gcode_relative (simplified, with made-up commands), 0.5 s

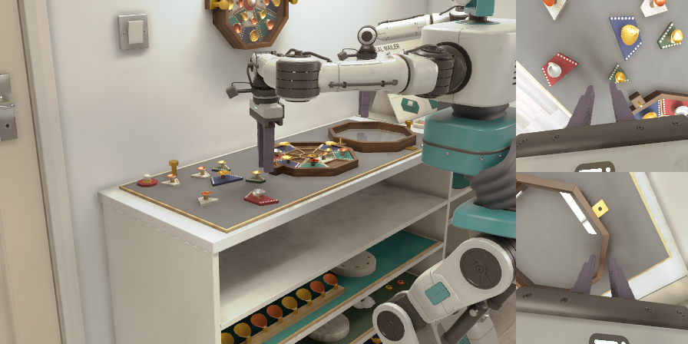R 569 -263 74, 0 0 -100, 75 -66 0, 27. L 424 360 66, 0 -1 -100, 89 -46 1, 32. Base. Camera -614 1419 550, 67 -67 -32, -71 -71 -1

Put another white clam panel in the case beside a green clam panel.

T2 G91 G1 X17.3 Y149.8 Z0.0 A-0.2 B0.1 C14.8 S32.2
